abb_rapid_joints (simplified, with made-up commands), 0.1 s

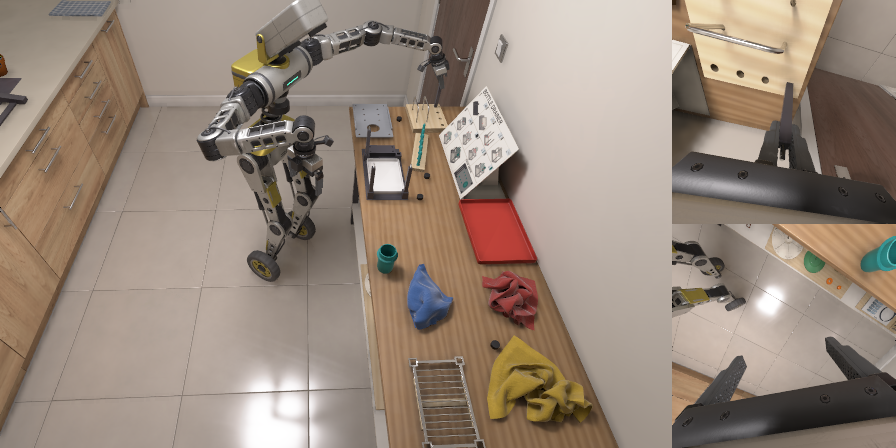R joints 112 68 -93 97 -80 106 -47, 420 -370 282, 0 0 -100, 97 -23 0, 110. L joints 100 64 -116 43 101 -63 14, 507 654 147, 28 20 -94, -58 81 0, 13. Torso joints 467. Base. Camera 1000 -1190 1238, -32 57 -76, 85 52 3
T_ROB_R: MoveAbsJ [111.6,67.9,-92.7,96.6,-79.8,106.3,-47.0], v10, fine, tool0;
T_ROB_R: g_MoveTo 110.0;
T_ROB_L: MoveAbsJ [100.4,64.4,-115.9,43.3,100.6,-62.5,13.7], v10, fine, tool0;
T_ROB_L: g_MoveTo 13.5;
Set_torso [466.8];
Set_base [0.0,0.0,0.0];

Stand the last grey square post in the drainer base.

T_ROB_L: MoveAbsJ [104.1,64.6,-115.2,44.2,98.3,-66.2,14.5], v150, fine, tool0;
T_ROB_L: g_MoveTo 0.5;
